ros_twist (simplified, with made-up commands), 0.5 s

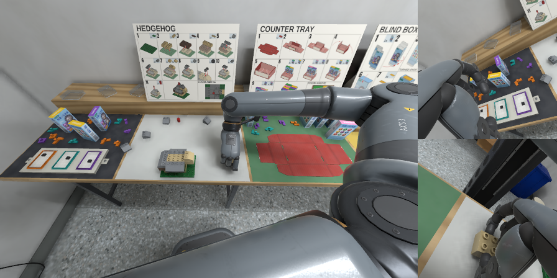R 377 -172 8, 0 1 -100, -93 37 0, 15, tips 17 24 107, 26 66 108, 6 44 74, -13 40 66. L 399 386 304, 1 -1 -100, -100 -2 -1, 22, tips 18 -20 107, 26 -73 109, 6 -44 75, -13 -40 67. Head -14 51. Camera 124 -19 494, 61 -15 -77, -24 -97 0

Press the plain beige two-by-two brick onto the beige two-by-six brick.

right_twist: {linear: {x: 0.000, y: 0.000, z: 0.047}, angular: {x: 0.00, y: 0.00, z: 0.00}}
right_gripper: {position: 0.000}
right_thumb: {thumb_x: 0.002, thumb_y: 0.015, thumb_z: -0.004}
right_index: {index_x: 0.000, index_y: -0.015, index_z: -0.004}
right_middle: {middle_x: 0.000, middle_y: 0.000, middle_z: -0.008}
right_ring: {ring_x: 0.000, ring_y: 0.000, ring_z: -0.008}
left_twist: {linear: {x: 0.000, y: 0.000, z: 0.000}, angular: {x: 0.00, y: 0.00, z: 0.00}}
left_gripper: {position: 0.022}
left_thumb: {thumb_x: 0.000, thumb_y: 0.000, thumb_z: 0.000}
left_index: {index_x: 0.000, index_y: 0.000, index_z: 0.000}
left_middle: {middle_x: 0.000, middle_y: 0.000, middle_z: 0.000}
left_ring: {ring_x: 0.000, ring_y: 0.000, ring_z: 0.000}
head: {pan: 0.00, tilt: 0.00}
